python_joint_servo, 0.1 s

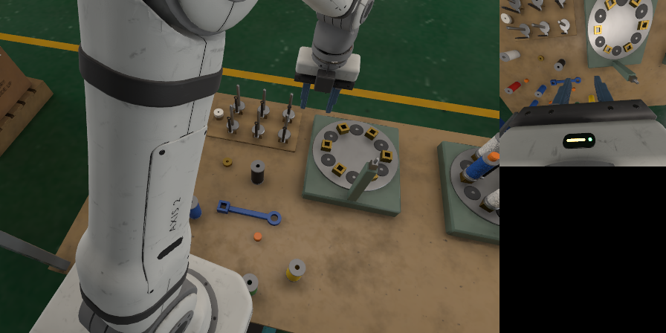R joints 14 21 107 0 52 -22, 535 -122 1118, -1 0 -100, 14 -99 0, 44. Torso joints 611. Base. Camera 71 -148 1605, 47 19 -86, 36 -93 -1
arm.servo_j([0.251, 0.365, 1.872, -0.003, 0.914, -0.385])
arm.gripper.move(0.044)
torso.move(0.611)
base.move(0.000, 0.000, 0.000)

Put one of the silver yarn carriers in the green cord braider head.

arm.servo_j([0.183, 0.501, 1.816, -0.001, 0.825, -0.343])
arm.gripper.move(0.023)
